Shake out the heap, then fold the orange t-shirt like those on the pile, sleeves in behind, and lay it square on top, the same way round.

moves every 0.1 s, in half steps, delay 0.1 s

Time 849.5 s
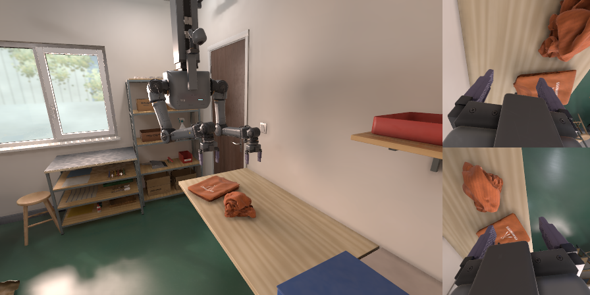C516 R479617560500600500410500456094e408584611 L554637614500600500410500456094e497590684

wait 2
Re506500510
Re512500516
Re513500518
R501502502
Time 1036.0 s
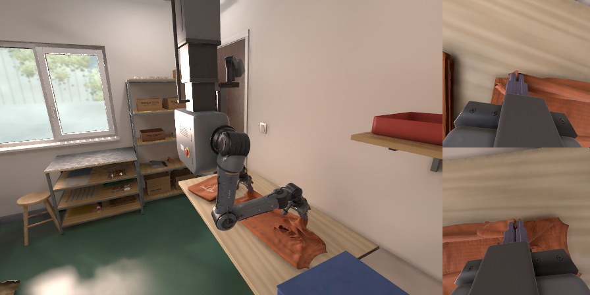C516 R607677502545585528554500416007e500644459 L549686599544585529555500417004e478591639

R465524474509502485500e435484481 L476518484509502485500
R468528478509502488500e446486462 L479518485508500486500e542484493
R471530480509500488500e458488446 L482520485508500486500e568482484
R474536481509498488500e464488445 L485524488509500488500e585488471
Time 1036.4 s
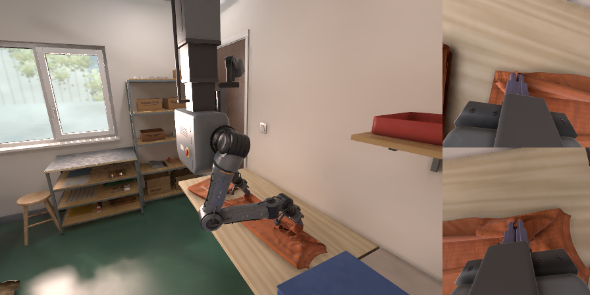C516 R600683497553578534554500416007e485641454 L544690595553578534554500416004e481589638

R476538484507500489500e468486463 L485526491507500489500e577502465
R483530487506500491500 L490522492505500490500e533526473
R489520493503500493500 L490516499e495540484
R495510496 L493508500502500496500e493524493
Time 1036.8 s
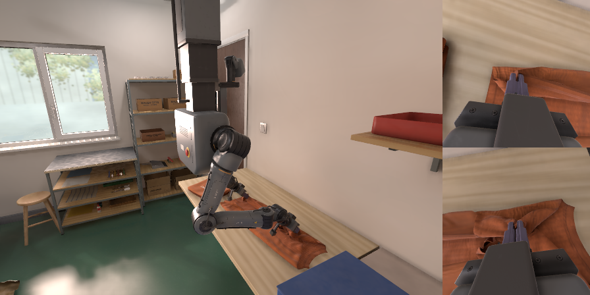C516 R596690493559571538554500416007e479638446 L541695593559572538554500416004e494591632

Le502508496
L503500501500500500500
R499500498
hold
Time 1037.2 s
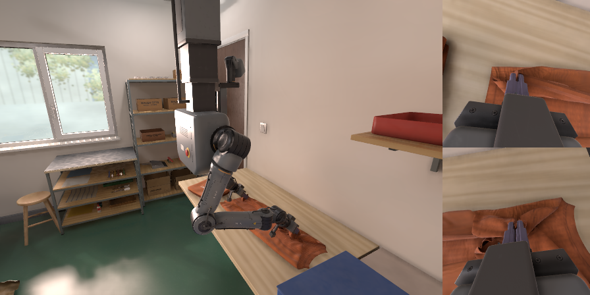C516 R595690493560571538554499416007e478638445 L541695594559571538554500416004e493594632

hold
hold
hold
R505492504503500498500 L501494502502500499500
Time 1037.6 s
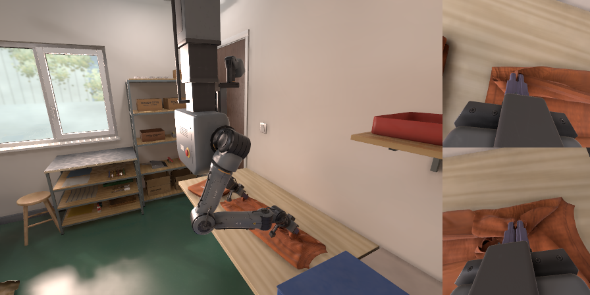C516 R595690493560571538554499416007e478638445 L541695594559571538554500416004e492594632

R511480507506500494500 L505486504502500496500e503498498
R519468512507500489500 L512478509503500493500e496502500
R522462517508500486500 L515472512505500492500e496504500
R527462521509500485500 L519472512505500492500e502502499
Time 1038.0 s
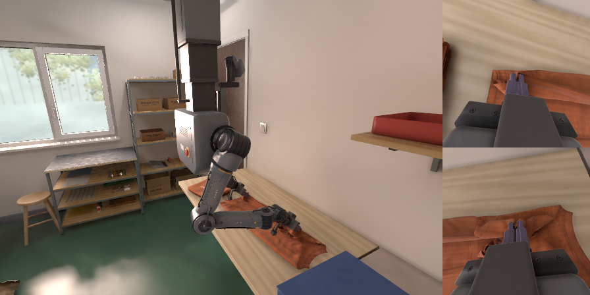C516 R598685495564565541554500416007e478638445 L542691595561568539554500416004e492594632

R531466521509500485500 L522476512505500492500e505502497
R532472522511500484500 L524480516506500491500e505508492
R532476522512500481500 L524482516507500489500e507514489
R535478523512500481500 L525484518507500489500e508516486
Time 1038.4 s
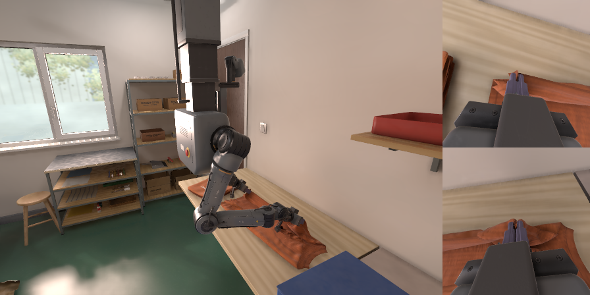C516 R605678500571554546554500416007e480639447 L547686598565563542554500416004e492595632

R538480524512500481500 L526486519509500488500e511514487
R540480527514500480500 L529488520509500488500e504516488
R537484526512500481500 L528490518507500489500e496518493
R530490519509500485500 L521494515506500491500e491516496
